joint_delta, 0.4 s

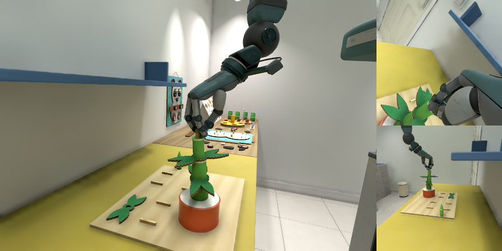R joints -8 52 124 -34 -3, 528 77 227, 3 -2 -100, 99 17 3, 0, tips 15 49 120, 24 47 123, 5 52 122. Torso joints 898. Camera 563 521 324, 0 -98 -19, -100 -1 4

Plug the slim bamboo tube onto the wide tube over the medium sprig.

R499501498501501523t500480504i500520503m501517503
